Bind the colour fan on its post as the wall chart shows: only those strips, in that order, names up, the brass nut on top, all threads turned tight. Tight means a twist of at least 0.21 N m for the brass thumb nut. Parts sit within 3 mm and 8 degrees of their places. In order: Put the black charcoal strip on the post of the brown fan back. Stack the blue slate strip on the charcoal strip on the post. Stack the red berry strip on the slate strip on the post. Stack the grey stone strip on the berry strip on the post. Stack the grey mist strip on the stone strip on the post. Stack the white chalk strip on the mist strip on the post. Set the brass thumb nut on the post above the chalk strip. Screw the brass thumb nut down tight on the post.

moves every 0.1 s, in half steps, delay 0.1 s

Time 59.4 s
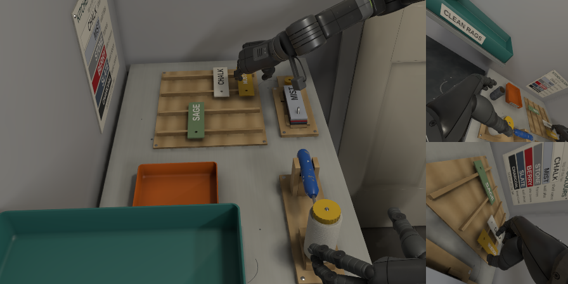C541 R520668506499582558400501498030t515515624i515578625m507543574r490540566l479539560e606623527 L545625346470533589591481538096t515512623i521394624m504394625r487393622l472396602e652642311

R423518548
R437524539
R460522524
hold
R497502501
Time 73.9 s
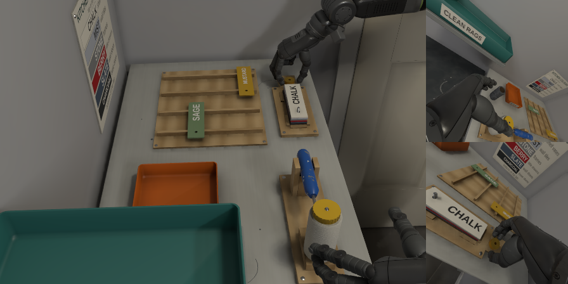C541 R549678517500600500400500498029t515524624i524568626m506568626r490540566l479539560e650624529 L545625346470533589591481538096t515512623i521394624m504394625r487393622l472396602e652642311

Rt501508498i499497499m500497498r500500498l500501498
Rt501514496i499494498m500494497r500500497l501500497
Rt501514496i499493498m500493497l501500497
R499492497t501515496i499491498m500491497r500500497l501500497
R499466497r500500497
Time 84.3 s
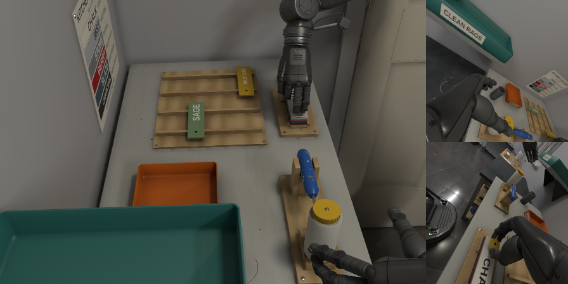C541 R548669476500600500479500402019t514529624i524564625m506564625r491540559l479540554e618613536 L545625346470533589591481538096t515512623i521394624m504394625r487393622l472396602e652643311

R504500497500620500500r499501499l500501498e591588455
R502500496502620501500
R502502496502622501500e547606418
R502502496500624500500i498492497r500501499
R502502496500624500500
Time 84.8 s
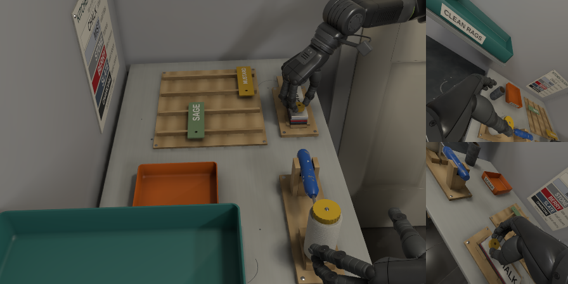C541 R549669476500600500406500465019t515530624i524564625m506564625r490541557l478541551e637633526 L545625345470533589591481538096t515512623i521394624m504394625r487393622l472396602e652642311

R500502496501626498500
R500500496501626498500
R501500494501600498500
R501500494501554498500
hold
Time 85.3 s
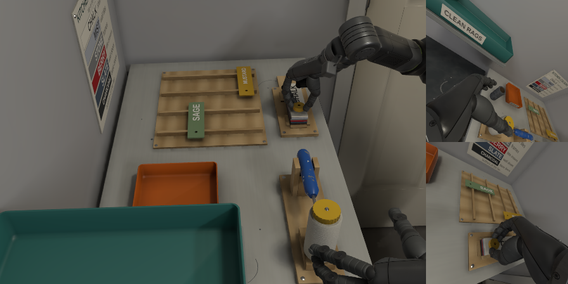C541 R549669476499600500421499561019t516530624i523565625m506564625r490542556l478541551e631655496 L545625345470533589591481538096t515512623i521394624m504394625r487393622l472396602e652642311

hold
hold
R501500498501496498500t502512497i499493499m500493498r500501500
R501500498500490500500t501504499i500498499m500498499
R503498499500474500500t500499500i500501500m500501500r500499500
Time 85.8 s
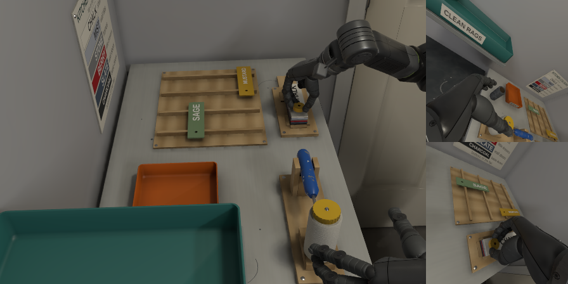C541 R549669476500600500425500566019t516530624i523565625m506564625r490542556l478541551e629656494 L545625345470533589591481538096t515512623i521394624m504394625r487393622l472396602e652642311

R503496499500454500500t500499500m500501500r500499500
R501496498500424500500t499498500i500501500m500501500e536452586
R500496500500396500500t499497500i500502500m500502500
R502496501500382500500t499494500i500505500m500506500r500500501l500499501
R502496501498376499500i500504500m500506499r500498503l501498503
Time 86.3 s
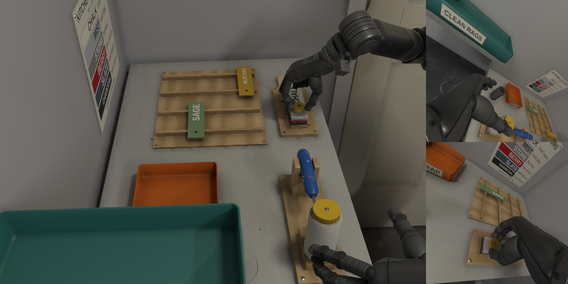C541 R549669476500600501403500523025t516527624i524567625m506567626r490542556l478541551e636648509 L545625345470533589591481538096t515512623i521394624m504394625r487393622l472396602e652642311

R500496500498376499500m500504500r500499506l500498505e487384608
R497496501497378501500m500501500
R496496500497380501500r500500503e439402565
R496496500497382501500m500499500r500500502l501500502
R496496500499380502500r500500502
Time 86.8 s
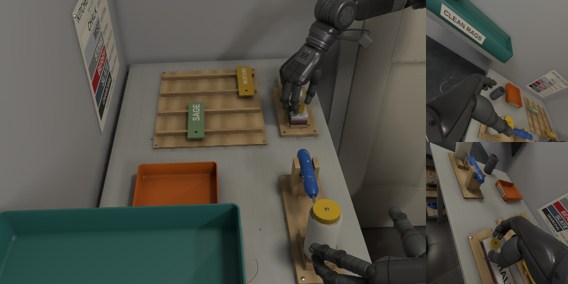C541 R549669476501600501430501429034t515522624i524571625m506572626r490540562l478539556e631621534 L545625346470533589591481538096t515512623i521394624m504394625r487393622l472396602e652642311

R496498500499378502500r500500502l501500502e396454505
R498498499498384499500r500500502l500500502
R498498499498394499500r500500502
R500498500500406500500
R500500500500420500500l500500501
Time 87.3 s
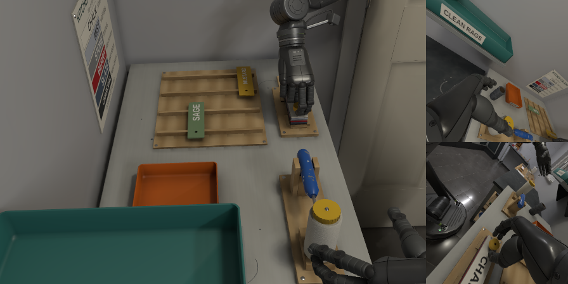C541 R548669476500600500520500402034t515522624i524571625m506571625r490540565l479539559e607610535 L545625346470534589591481538096t515512623i521394624m504394625r487393622l472396602e652642311

R501500498500442500500
R502498496500470500500
hold
R503498499
hold
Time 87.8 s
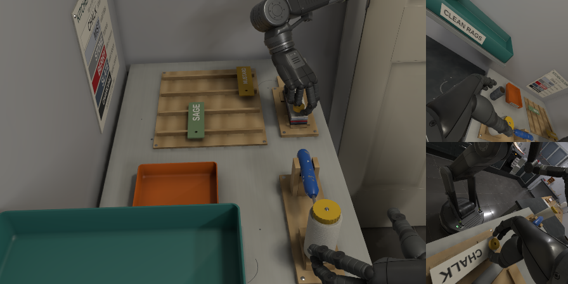C541 R548669476500600500558500418034t515522624i524571625m506571625r490540566l479539560e597613529 L545625345470533589591481538096t515512623i521394624m504394625r487393622l472396602e652642311

Rt500502500i500498500m500497500
Rt500505500i500495500m500495500
Rm500495500
Rt500504500i500495500m500495500
Rt500504500i500495500m500495500
Rt500504500
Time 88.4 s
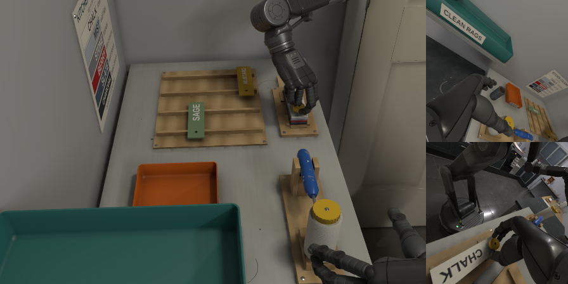C541 R548669476500600500557500418023t515527624i524566625m506566626r490540566l479539560e598613529 L545625346470533589591481538096t515512623i521394624m504394625r487393622l472396602e652642311

Rt500503499i500499499m500498499
Rt501509497i499496498m500496497r500500498l500500498
Rt501516495i499493497m500493496r500500497l501500497
Rt501517495m500492497
R501496498500502500500i499493498r500500497l501501497
R503496499500530500500r500500497
R503498499500562500500l500500498e540458536
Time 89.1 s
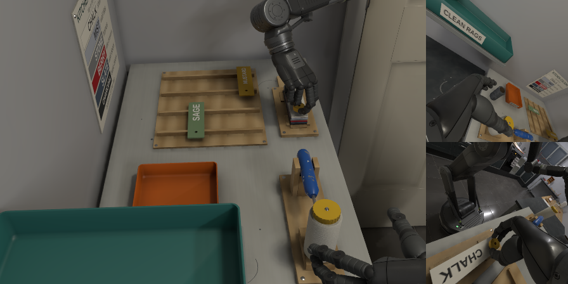C541 R548669476500600500557500418020t515529624i524564625m506564625r490540563l479539556e598613529 L545625346470533589591481538096t515512623i521394624m504394625r487393622l472396602e652642311

R504498497500584500500t502515496r500500497l500500498e563470539
R504498497499594502500e586512526
R503498499499600502500t503515496m499492497r500501497l500501498
R504498500500608500500e604538509
R503498499500614500500e607556490
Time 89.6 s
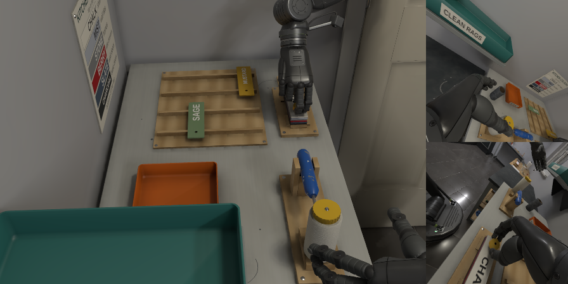C541 R548669476500600500494500400020t514529624i524564625m506564625r491540559l479540553e613612536 L545625346470533589591481538096t515512623i521394624m504394625r487393622l472396602e652643311

R504498497500618500500t503516495r499501498l500501498e603578470
R502500496502620501500
R502500496502622501500e569594437
R502500496502622501500
R502500496500624500500
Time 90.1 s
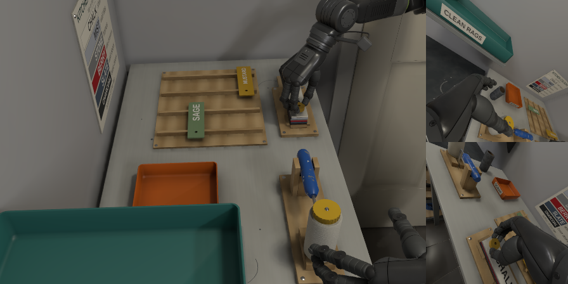C541 R549669476500600500414500449020t515530624i524564625m506564625r490542556l478541551e635628529 L545625345470533589591481538096t515512623i521394624m504394625r487393622l472396602e652642311

R500500496500626500500
R500500496500626500500
R500498496503624499500
R500498496501594498500
R500498496501550498500
